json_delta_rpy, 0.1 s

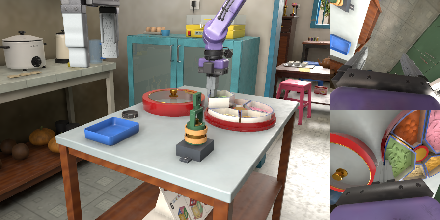R 457 -353 76, -1 0 -100, -93 36 1, 4. L 595 245 281, 0 0 -100, 0 100 0, 94. Base. Camera 375 671 339, 23 -92 -31, -97 -24 0

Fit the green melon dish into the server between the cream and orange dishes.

{"right": {"position": {"x": -0.3, "y": 0.3, "z": -2.0}, "grip": 0.00}}
